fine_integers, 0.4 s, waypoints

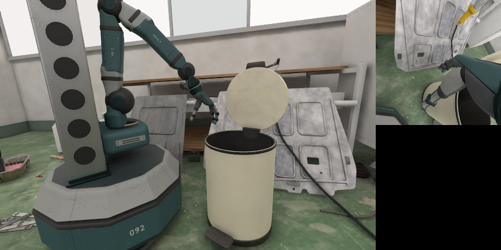R 400 -107 378, -20 4 -98, 94 -29 -20, 96, tips 15 -10 124, 21 104 125, 4 105 126. Camera -90 -776 555, 50 83 -23, 85 -53 -6
39970,-10719,37841,-24005,-17768,2077,9600,1533,-1028,12363,2065,10390,12457,395,10462,12561

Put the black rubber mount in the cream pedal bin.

48111,2318,35135,-21763,-21238,1092,9600,1536,-1034,12389,2066,10423,12537,393,10442,12564
